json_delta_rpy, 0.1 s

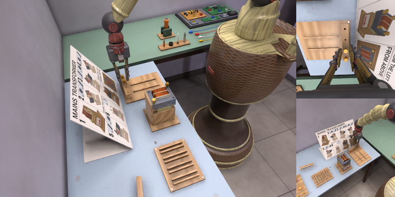R 669 -9 83, 0 0 -100, 99 11 0, 23. Base. Camera 669 705 680, -11 -67 -73, -97 22 -6

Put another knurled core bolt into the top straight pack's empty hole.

{"arm": {"grip": 0.06}}
